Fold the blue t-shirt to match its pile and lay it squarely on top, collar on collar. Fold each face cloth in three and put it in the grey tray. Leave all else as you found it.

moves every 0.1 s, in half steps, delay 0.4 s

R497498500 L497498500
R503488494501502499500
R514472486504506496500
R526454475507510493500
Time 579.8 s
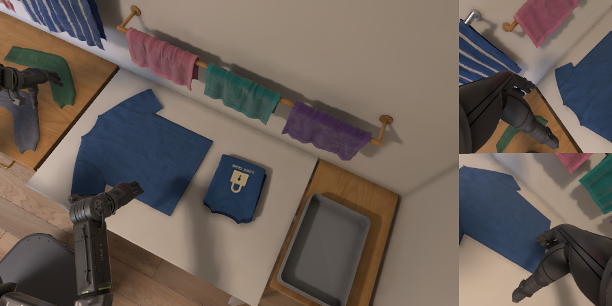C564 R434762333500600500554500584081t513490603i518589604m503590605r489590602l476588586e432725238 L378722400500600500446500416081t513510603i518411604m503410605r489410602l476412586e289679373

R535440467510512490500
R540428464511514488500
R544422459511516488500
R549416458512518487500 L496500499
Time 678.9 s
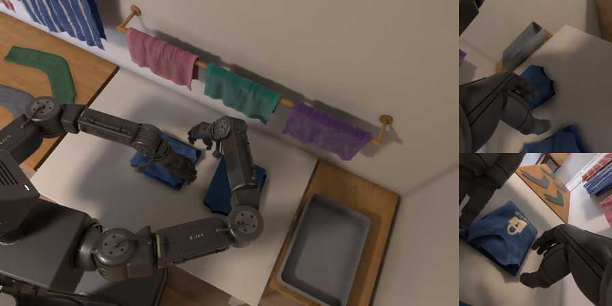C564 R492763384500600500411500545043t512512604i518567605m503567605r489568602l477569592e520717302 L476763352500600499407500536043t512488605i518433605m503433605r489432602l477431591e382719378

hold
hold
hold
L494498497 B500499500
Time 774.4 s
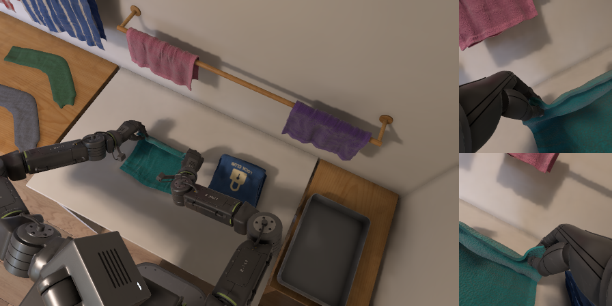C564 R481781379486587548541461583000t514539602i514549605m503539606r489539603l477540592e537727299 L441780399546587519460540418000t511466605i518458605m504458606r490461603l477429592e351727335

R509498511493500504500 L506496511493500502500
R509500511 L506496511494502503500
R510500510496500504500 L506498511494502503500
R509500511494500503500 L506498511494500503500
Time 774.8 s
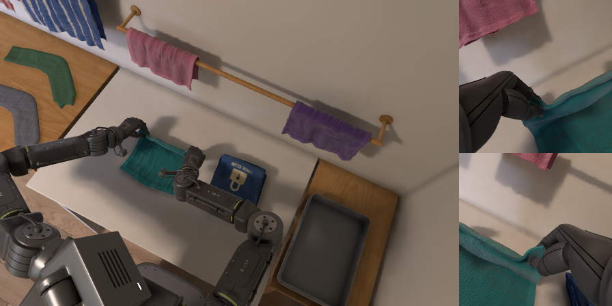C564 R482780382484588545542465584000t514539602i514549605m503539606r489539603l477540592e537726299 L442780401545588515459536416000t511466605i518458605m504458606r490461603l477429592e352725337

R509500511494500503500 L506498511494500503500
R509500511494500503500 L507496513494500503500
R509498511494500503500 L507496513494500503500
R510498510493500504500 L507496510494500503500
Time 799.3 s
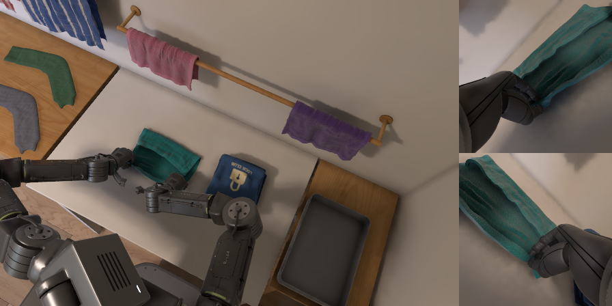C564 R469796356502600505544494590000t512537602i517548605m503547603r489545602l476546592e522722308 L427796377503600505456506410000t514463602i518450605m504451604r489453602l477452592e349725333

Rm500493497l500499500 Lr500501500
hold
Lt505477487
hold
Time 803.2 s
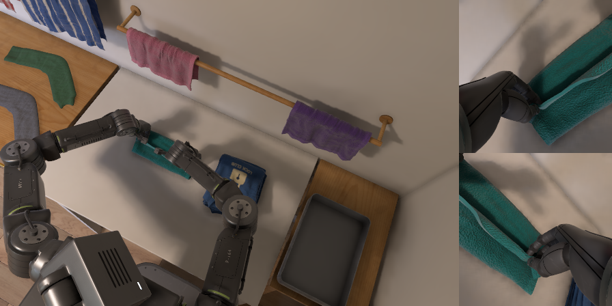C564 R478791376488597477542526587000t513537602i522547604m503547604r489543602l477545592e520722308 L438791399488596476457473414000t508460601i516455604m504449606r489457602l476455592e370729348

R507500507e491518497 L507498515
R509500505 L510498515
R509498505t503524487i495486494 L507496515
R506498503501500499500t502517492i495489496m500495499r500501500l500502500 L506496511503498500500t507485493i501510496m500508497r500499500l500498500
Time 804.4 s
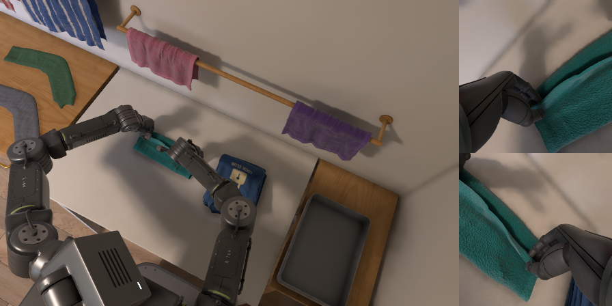C564 R480791379489597478543525587009t513529604i518551605m503551605r489552602l477552592e519724308 L440791404489597478458475413009t513471604i518449605m504449605r489450602l476448592e374729350

R504500507507500498500t500498500i500502500m500502500r500502500l500503500 L507498507508500497500t500502500i500498500m500498500r500498500l500498500
R504498507507500498500t500494500i500506500m500506500r500506500l500506500 L507498507506500497500t500506500i500494500m500494500r500494500l500494500
R507498507508500497500t500499500i500501500m500501500r500501500l500501500e496512499 L506498508506500497500t500502500i500499500m500499500r500498500l500499500
R510498513507500496500t500496500i500504500m500504500r500504500l500504500e492508500 L507498513507500496500t500504500i500496500m500496500r500496500l500496500
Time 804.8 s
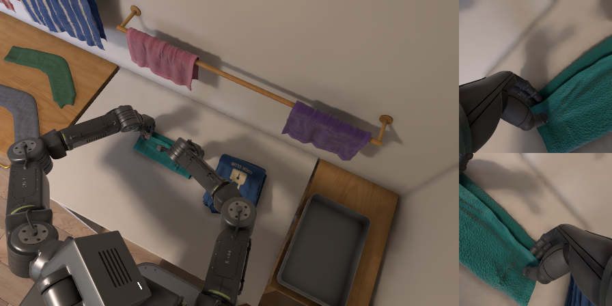C564 R481791381491598481543521588022t512522604i518556605m503557606r489557602l477558592e519725308 L441791406491598481457479412022t513478605i518443605m504443605r489443602l477441592e374730350

R513498518507500496500t500498500i500502500m500502500r500502500l500502500e487508502 L509498517508500497500t500502500i500498500m500498500r500498500l500498500
R513498524507500496500t500497500i500503500m500503500r500503500l500503500e482508502 L510498518508500497500t500503500i500497500m500497500r500498500l500497500
R515498525508500497500 L512498520508500497500r500498500
R515500525508500497500 L512498520508500497500
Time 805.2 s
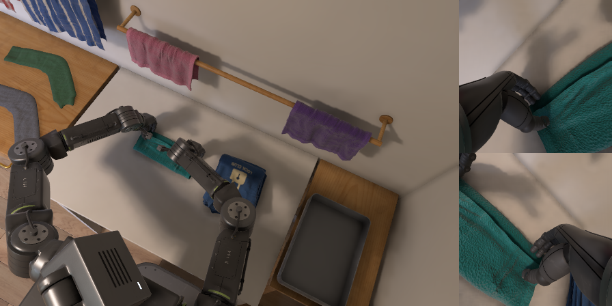C564 R482791383493599485544517589031t512518604i518561605m503561606r489562602l477563592e518725308 L442791408493599485457484411031t513483605i518439605m503439605r489438602l477437592e375730350

R516498524508500497500t500498500i500501500m500501500r500501500l500501500 L512498520507500496500t500501500i500499500m500499500
R513498524508500497500 L512496520507500496500
R513498524508500497500i500501500r500501500l500501500 L510498521508500497500t500501500m500499500r500499500l500499500
R515498525507500496500 L513498521508500497500
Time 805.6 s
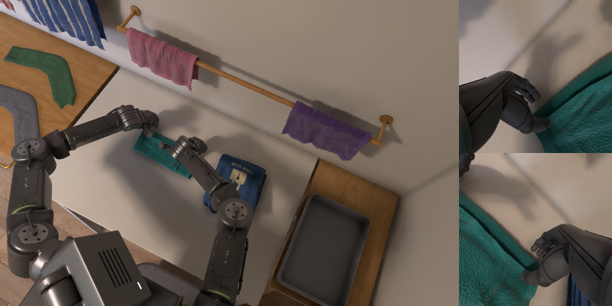C564 R484791387495599489544512589036t512515604i518564605m503564606r489564602l477566592e516726308 L444791411495599490457489411037t512485605i518436605m503436605r489435602l477434592e376731350

R515494522507500496500 L512494520508500497500
R509480508508492497500 L503480508507500496500
R505464491508482497500 L490462496506500497500
R502452477507474498500e562494485 L483450486506500497500e466476498
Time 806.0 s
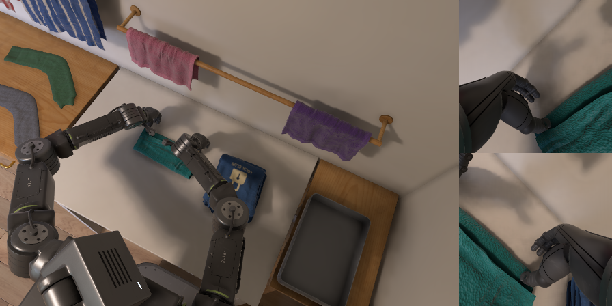C564 R486791392496600493544508590039t512514604i518565605m503565606r489565602l477567592e514727309 L446791415497600493456493410038t512486605i518435605m503435605r489435602l477433592e378731351

R501448473506472497500e562494482 L481446482506500497500
R501446473506470500500 L480446483506500497500
R499446475506470500500 L480448483504500498500
R499446475506470500500 L480448486504500498500
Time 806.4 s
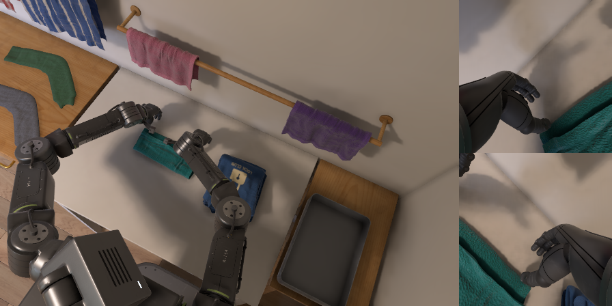C564 R488788394499600498538502592039t512513604i518565605m503565606r489566602l477567592e515726309 L446788417499600498456498410039t512486605i518435605m503435605r489434602l477433592e378731351

R499448475506472500500 L481446485506500497500
R501446473506472500500 L481446485506500497500
R501450476506474500500 L481450485504500498500
R501464482503480500500 L487464488
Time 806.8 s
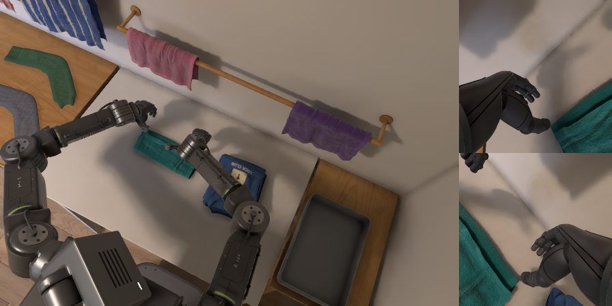C564 R488779390500600501521499598039t512513604i518565605m503565606r489566602l477567592e526724305 L443779415501600501456501410039t512486605i518435605m503435605r489434602l477433592e371727350

R501482490
L498494496500500500500
hold
hold
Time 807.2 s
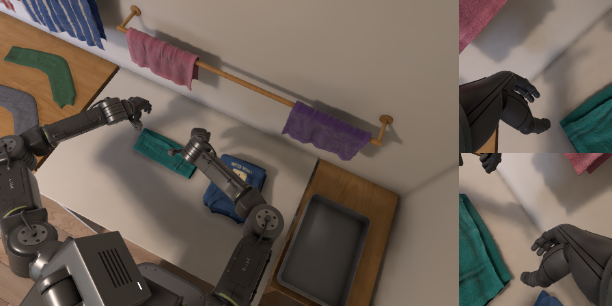C564 R488770386500600505505495600039t512513604i518565605m503565606r489566602l477567592e535720302 L439770413502600504456505410039t512486605i518435605m503435605r489434602l477433592e366723348

Ri500501500m500501500r500501500l500501500
R498502493500492500500
R497506492500484500500
R496508490503478500500t501499500i500501500m500501500r500501500
R496510490503476500500
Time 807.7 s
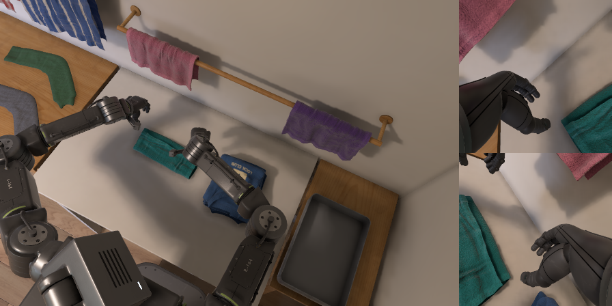C564 R488769386500600505502495600039t512513604i518565605m503565606r489566602l477567592e536719302 L439769413502600504456505410039t512486605i518435605m503435605r489434602l477433592e364722348

R496510490501476501500e508500494
R496510490500476500500e507496496
R496508490500474500500t500499500l500501500
R496508490501474501500
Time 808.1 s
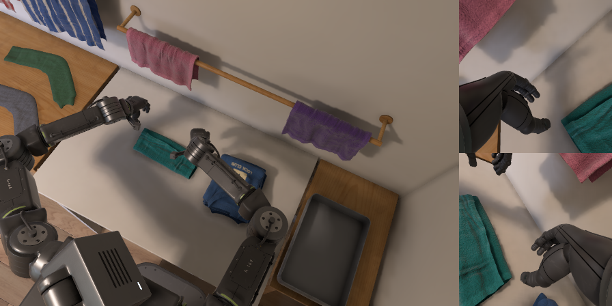C564 R487770385500600505497495600040t512513604i518566605m503566606r489566602l476568592e537720301 L439769412502600504456505410039t512486605i518435605m503435605r489434602l477433592e364722348

R496508490501476501500
R497510489501476501500t500499500i500501500m500501500r500501500l501501500
R497510489501476501500
R496510490501476501500
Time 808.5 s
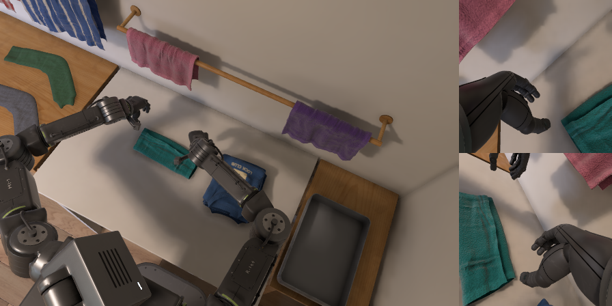C564 R486772384499600506480494598041t513512604i518566605m503566606r489567602l476568592e539720300 L439769412502600504456505410039t512486605i518435605m503435605r489434602l477433592e364722347

R496510490500476500500t500499500i500501500m500501500r500501500
R496510490500474500500
R496510490501474501500
R494510489501474501500t500499500i500501500r500501500l500501500
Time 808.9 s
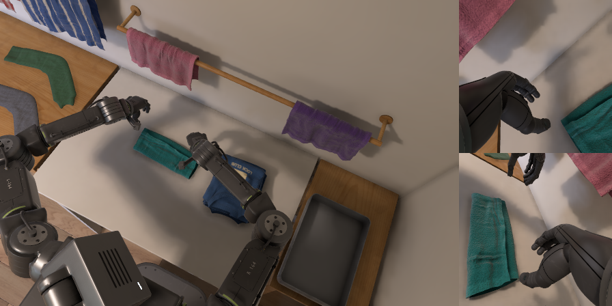C564 R485773383498600506467494594043t513512604i518567605m503567606r489567602l477570592e540721299 L439769412502600504456505410039t512486605i518435605m503435605r489434602l477433592e364722347

R494508489501476501500
R497508489501476501500
R496508490501476501500t500499500i500501500m500501500l500501500
R496510490501476501500
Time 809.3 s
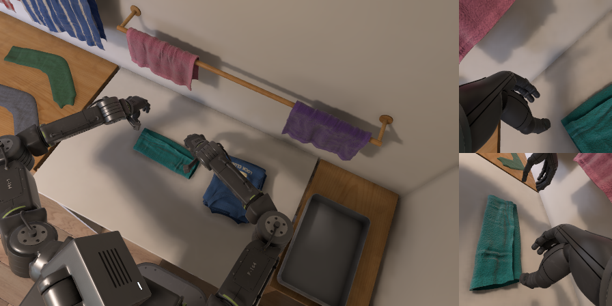C564 R485775382497600506453493588044t513511604i518568605m503568606r489568602l477570592e541721298 L439769412502600504456505410039t512486605i518435605m503435605r489434602l477433592e364722348

R496510490500476500500e492506503
R494510489500476500500
R496508490500474500500t500499500m501501500r500501500
R494510489501474501500
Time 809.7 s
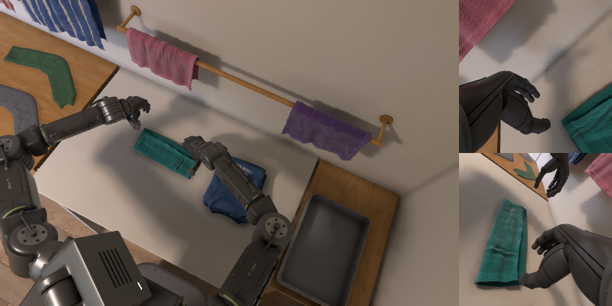C564 R484777380495600506441492580045t513510605i518569605m503568606r489569602l477571592e541723298 L439769412502600504456505410039t512486605i518435605m503435605r489434602l477433592e364722348

R497510489501476501500
R496510490501478501500
R498510493500484500500
R500512494500490500500
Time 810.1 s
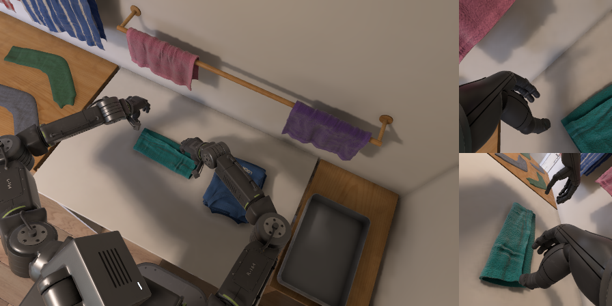C564 R483779379494600505430492571047t513510605i518569605m503569606r489569602l477572592e539724298 L439769413502600504456505410039t512486605i518435605m503435605r489434602l477433592e364722347

R501512496500494500500
R501514496501494501500
R500512497501494501500
R500512497501494501500
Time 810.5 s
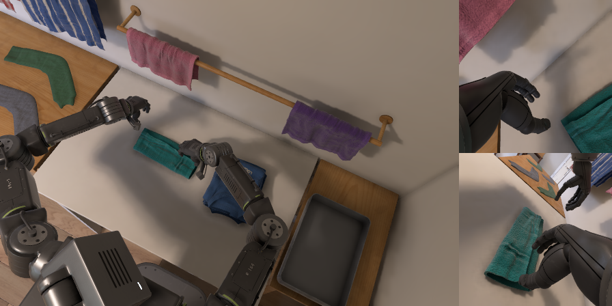C564 R482781378493600505420491559048t513509605i518569605m504570606r489570602l477572592e538727298 L439769412502600504456505410039t512486605i518435605m503435605r489434602l477433592e364722347

R498512496500494500500
R500512494500494500500
R501512496500494500500
R501512496501494501500
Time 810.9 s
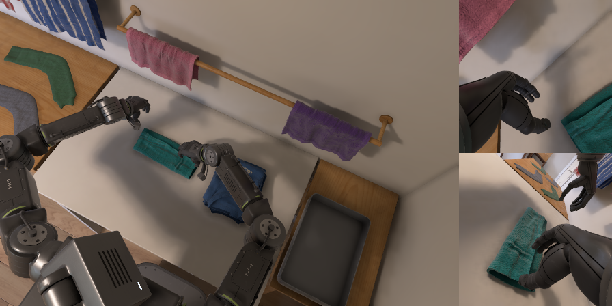C564 R482784377492600505417491556048t513509605i518569605m504570606r489570602l477572592e537729298 L439769412502600504456505410039t512486605i518435605m503435605r489434602l477433592e364722347

R501512496501494501500
R500514494
R498514496500494500500
R498512496500494500500
